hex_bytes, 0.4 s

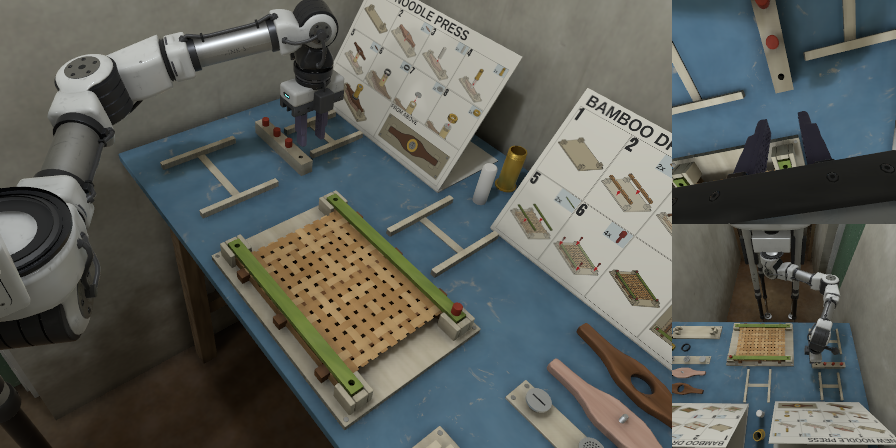R -7 629 863, 0 100 -1, 79 0 61, 32. Base. Camera 739, 5 71 70, 100 -7 0

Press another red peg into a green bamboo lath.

B4082A908808811801B47800800800
